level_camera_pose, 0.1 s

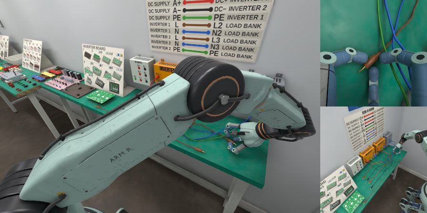R 267 510 441, -39 79 47, 43 -30 85, 24, tips 0 -20 133, 17 10 132, -17 10 133. Camera 519, -4 58 81, 100 6 0
R567627360461579547543470585024t500500500i500500500m500500500

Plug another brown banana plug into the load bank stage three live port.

R567628360461579547543470585020t500501500i500499500m501499500
